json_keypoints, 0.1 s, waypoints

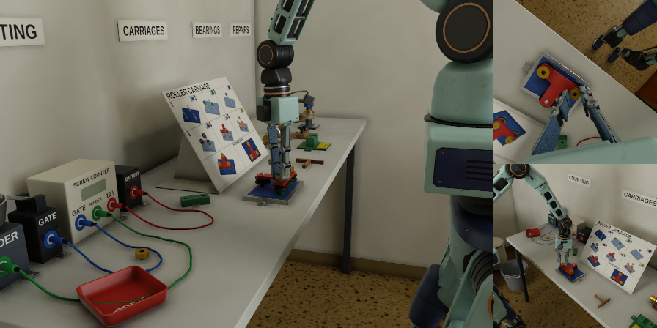R 425 -216 877, -5 3 -100, -78 62 6, 24. Base. Camera 117 825 1206, 34 -90 -28, -94 -35 -3
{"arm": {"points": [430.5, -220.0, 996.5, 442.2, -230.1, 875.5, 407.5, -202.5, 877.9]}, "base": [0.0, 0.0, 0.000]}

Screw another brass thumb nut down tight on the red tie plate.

{"arm": {"points": [430.4, -221.5, 994.6, 448.8, -237.4, 872.9, 399.5, -198.9, 876.6]}, "base": [-0.7, 0.0, 0.000]}
